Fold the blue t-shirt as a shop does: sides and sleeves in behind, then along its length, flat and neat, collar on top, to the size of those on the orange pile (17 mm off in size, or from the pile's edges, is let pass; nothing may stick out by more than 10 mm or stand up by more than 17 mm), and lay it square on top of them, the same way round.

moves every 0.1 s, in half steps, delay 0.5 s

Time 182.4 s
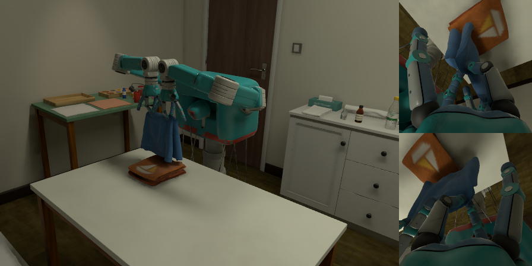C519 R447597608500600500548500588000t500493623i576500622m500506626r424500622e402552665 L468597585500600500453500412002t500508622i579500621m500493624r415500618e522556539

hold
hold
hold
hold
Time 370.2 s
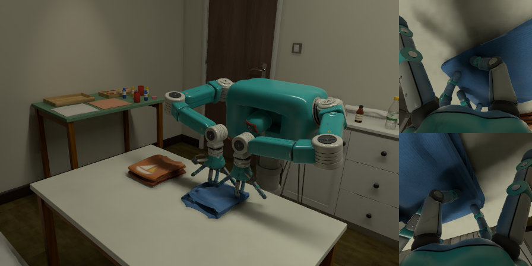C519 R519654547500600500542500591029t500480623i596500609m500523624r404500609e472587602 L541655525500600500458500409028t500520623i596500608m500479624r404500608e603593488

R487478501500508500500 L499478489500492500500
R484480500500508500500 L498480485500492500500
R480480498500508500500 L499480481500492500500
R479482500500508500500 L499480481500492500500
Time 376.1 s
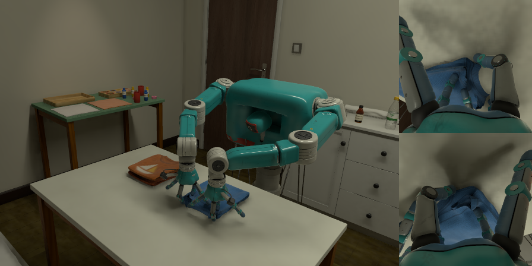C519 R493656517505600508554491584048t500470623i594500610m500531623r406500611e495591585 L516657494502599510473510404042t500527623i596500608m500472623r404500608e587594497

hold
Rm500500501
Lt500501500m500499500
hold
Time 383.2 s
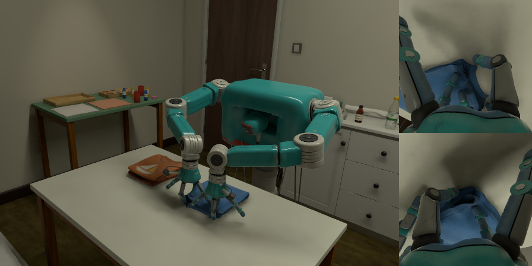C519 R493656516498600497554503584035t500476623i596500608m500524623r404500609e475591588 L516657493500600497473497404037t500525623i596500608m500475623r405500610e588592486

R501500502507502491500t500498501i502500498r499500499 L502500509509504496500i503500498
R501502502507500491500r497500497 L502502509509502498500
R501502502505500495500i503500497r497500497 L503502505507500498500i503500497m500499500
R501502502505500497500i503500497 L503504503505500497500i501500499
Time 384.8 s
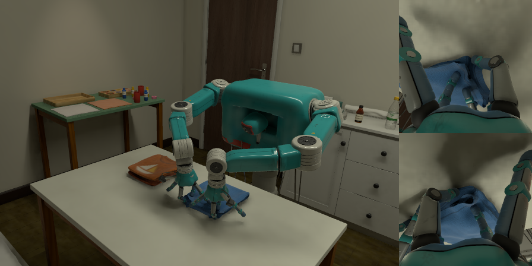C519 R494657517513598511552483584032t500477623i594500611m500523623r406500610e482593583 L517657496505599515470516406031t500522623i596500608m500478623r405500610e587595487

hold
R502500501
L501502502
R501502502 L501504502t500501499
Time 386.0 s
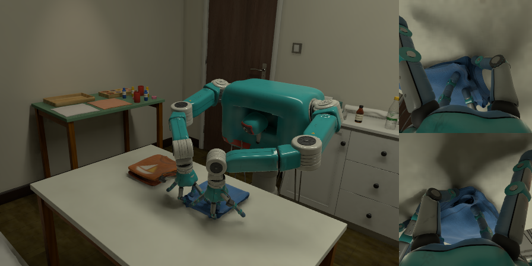C519 R494657517513599511552484584032t500477623i594500610m500523623r406500610e482593583 L517658496505599515470515406032t500522622i596500608m500477623r405500610e587595487

hold
hold
R503506503502500499500t500505500i502500498m500496500r498500498 L502508507502502499500t500496501m500506500
R507506506 L504508509
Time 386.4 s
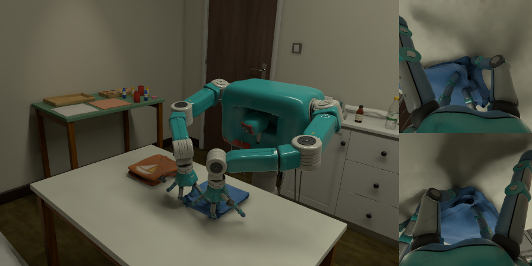C519 R494657517513599511552484584032t500477623i594500610m500523623r406500610e482593583 L517658496505599515470515406032t500522622i596500608m500477623r405500610e587595487

R506506508505500497500 L505508512504500499500t500495500m500506499
R504506507507500496500t500504501m500497501 L506508510507500498500t500495500m500506499
R504506507507500496500t500504501m500497501 L504508509509500496500t500496498i499500501m500508497
R504506507505500497500 L504506509511500497500t500489494i496500504m500518490r501500501
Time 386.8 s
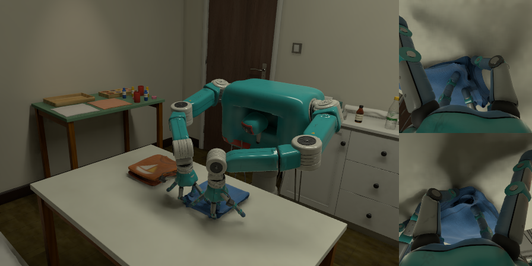C519 R494657517513599511552484584032t500477623i594500610m500523623r405500610e481593583 L517658495505599515470515406031t500522623i596500608m500477624r405500610e587595487

R506506510t500499500m500501500 L504506509t500482489i495500504m500527482r504500503
R506508510t500508496i501500499m500489495r499500499 L504504507503500497500t500483489i495500504m500525482r507500505
R506508510t500515491i499500501m500479488r502500501 L504502507t500486491i495500504m500519487r506500505
R504506509t500520488i496500503m500474483r504500504 Li495500504r505500504
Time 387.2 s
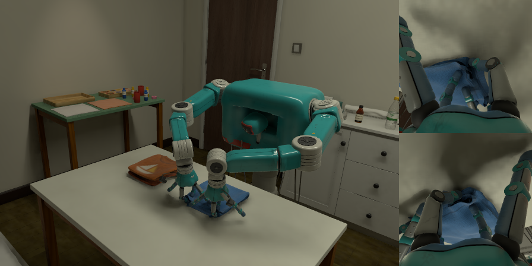C519 R495657518515598514551480583021t500484623i594500611m500518622r406500610e483594583 L517658497505598517470518406019t500516623i596500608m500483623r405500610e587595487

R501504504i495500504m500479486r505500504 L503502503i495500504r506500504
Rt500511493i495500504m500483489r505500503 L501500502t500487492i494500504m500518488r505500503
Rt500510494i494500504m500485491r504500503 Li495500503m500516489
R499502502t500509495i496500503m500486492r504500503 Lt500488493m500515490r504500502
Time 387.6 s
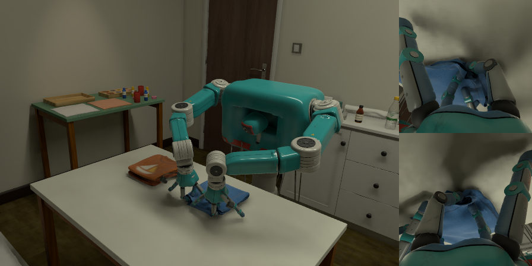C519 R496657519516597516551478583013t500487622i593500611m500514621r406500611e482594583 L518659499507597522470523407001t500509619i592500612m500494617r409500613e586597488

Rt500508495m500488493r505500503 Lt500490494i496500502m500513492r505500503
Rt500507496i498500501m500489495r503500502 Lt500491495i496500502m500511493r505500503
Rt500505497i499500500m500492496 Lt500492496i496500502m500510495r504500502
Rt500504498m500494497r502500501 Lt500493496i496500502m500509495
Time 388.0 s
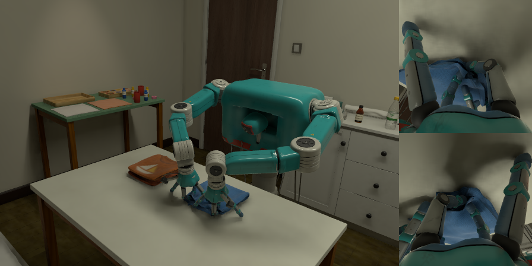C519 R496658520516597516551478583000t500494619i589500615m500507618r411500615e481594584 L518659499507597522470523407001t500509620i587500616m500495618r415500618e586597488

Rt500503499i498500501m500496499r502500501 Lt500493497i496500502m500508496
Rt500502500i495500503m500497500 Lt500494497m500507496r502500501
Rt500501500m500499500r502500501 Lt500495498i497500501m500505498r502500501
Rt500502499i498500501m500497499r501500500 Lt500494497i499500500m500507496r501500500
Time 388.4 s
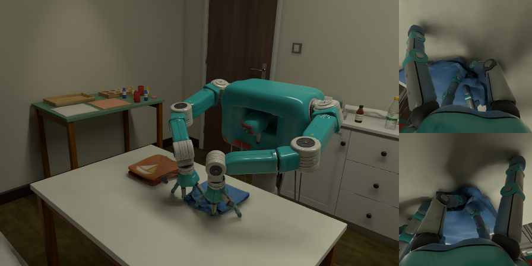C519 R496658520516597516551478583001t500493620i585500618m500508618r416500618e481594584 L518659499507597522470523407001t500509620i581500619m500495618r420500620e586597488

Rt500509495i501500499m500487493 Lt500487493i501500499m500516490r499500499
R499502502502502501500t500516489i501500499m500479485r501500500 L503502503499502502500t500484490i501500499m500520485r500500499
R501502502500502500500i499500500m500478484r503500502 L503500503498502501500t500484489
R501500502498500501500t500516489i497500501r505500502 L501500502496500501500t500484489i499500501m500521484r501500501
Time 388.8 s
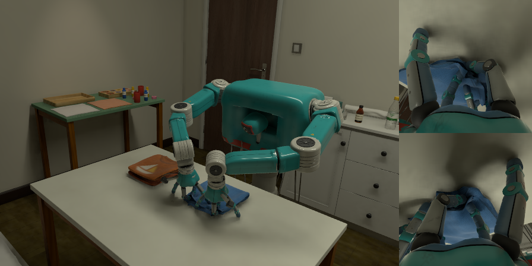C519 R496658520516597516551478583001t500493621i581500619m500508619r418500619e481594584 L518658499507597522470523407002t500509620i577500621m500494619r423500621e586596488

R501498502495500505500i496500502r505500502 L501498502493500502500
R501496502493500509500 L504494501491500504500r501500501
R501494504493500510500r502500501 L504490501489500503500
R503490505493498510500 L503488505489500503500
R505484505491498510500i499500500 L503484505486500504500
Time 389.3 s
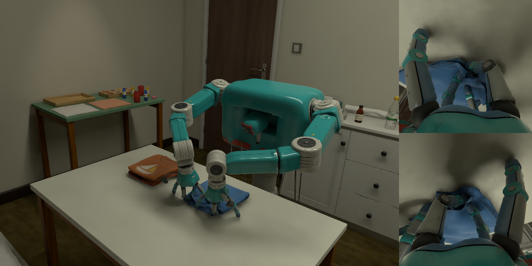C519 R496658520516597516552477583000t500494620i580500620m500507619r419500619e481594584 L518658499507597521469522407001t500509621i576500621m500494619r424500621e587596488

R505482505491500510500 L503482505486500504500
R505482505492500508500 L505482505489500503500
R505482504492500506500 L505482505491500504500
R505482504492500506500 L503482503491500504500
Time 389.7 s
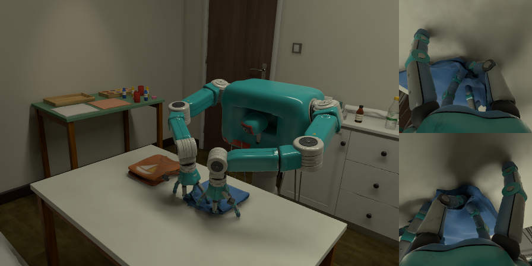C519 R496657520512598513552483583000t500494620i577500621m500507619r423500621e478593586 L518658499505599516469517406001t500509621i576500622m500495619r424500622e588595487

R505484505493500504500 L503484503493500502500
L501490502496500501500
hold
hold
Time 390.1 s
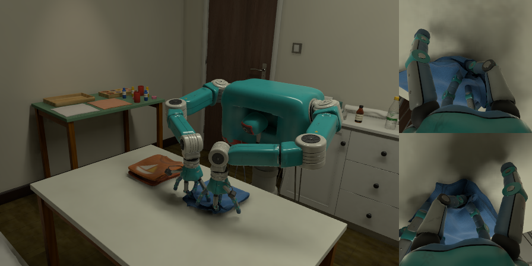C519 R497655521504600506553492585000t500494621i575500622m500507619r424500622e475591588 L519655500502600507469507405000t500509621i576500622m500495619r424500622e589592485

hold
L501498502
hold
R500500500
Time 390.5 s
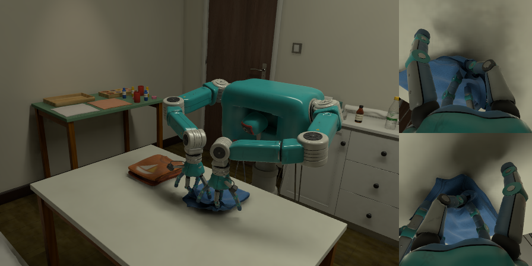C519 R497651522500600501553499585000t500494621i575500622m500507619r424500622e472589590 L519652500500600500469500405000t500509621i576500622m500495618r425500622e590590485

R499506498502500501500
R497510497502500499500
R496510499503498497500
R498508499503498497500
R501506498502500499500
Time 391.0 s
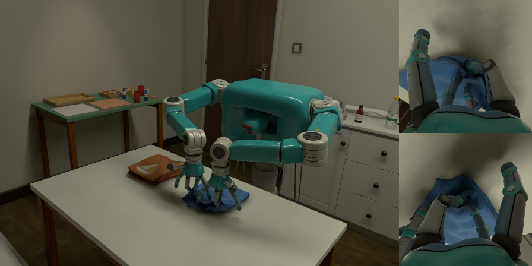C519 R497652522501600501553499585000t500494621i575500622m500507619r424500622e472590590 L519652500500600500469500405000t500509621i576500622m500495618r425500622e590590485

R500502500
hold
hold
hold
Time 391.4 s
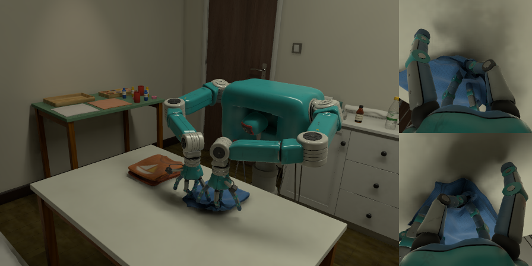C519 R496654521502600503552496585000t500494621i575500622m500507619r424500622e474591589 L519652500500600500469500405000t500509621i576500622m500495618r425500622e590590485

R501498498499500502500t500515489m500479485
R499498496t500507494i505500498m500488492r495500498
R499496496498500501500t500491500i511500494m500506500r486500492
R499496498498500501500t500479503i516500491m500520504r485500491
